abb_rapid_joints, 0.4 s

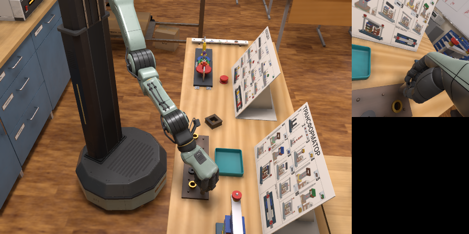R joints 38 46 46 16 -58 -28, 724 -421 67, 0 0 -100, 97 -26 0, 10, tips 19 39 148, 31 73 150, 8 64 150, -14 48 79. Torso joints 681. Base. Camera 983 -1142 1053, -35 66 -66, 88 48 2
MoveAbsJ [38.1,45.9,46.3,16.0,-58.3,-27.5], vmax, fine, tool0;
g_MoveTo 10.2;
Set_thumb [19.3,39.5,148.5];
Set_index [30.6,73.1,150.2];
Set_middle [8.0,64.3,149.8];
Set_ring [-13.6,48.4,79.4];
Set_torso [681.4];
Set_base [0.0,0.0,0.0];

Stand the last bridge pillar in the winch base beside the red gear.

MoveAbsJ [36.5,38.4,65.1,14.5,-69.1,-23.6], vmax, fine, tool0;
g_MoveTo 0.0;
Set_thumb [20.3,47.7,146.5];
Set_index [30.4,66.9,148.7];
Set_middle [8.0,63.7,148.7];
Set_ring [-13.6,48.5,74.4];
Set_base [-0.1,0.0,0.0];
